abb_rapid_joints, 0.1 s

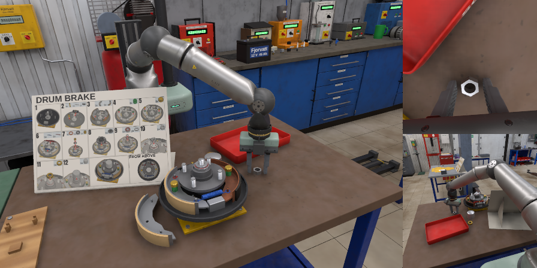R joints 3 70 46 68 -51 61 -100, 653 226 15, 0 0 -100, 55 84 0, 38. Torso joints 587. Camera 1232 -169 487, -84 31 -44, 37 93 -6
MoveAbsJ [2.8,70.2,45.7,68.3,-50.6,61.2,-99.9], vmax, fine, tool0;
g_MoveTo 38.0;
Set_torso [586.7];

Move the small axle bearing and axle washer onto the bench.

MoveAbsJ [3.1,68.7,46.1,68.7,-49.8,62.1,-99.7], vmax, fine, tool0;
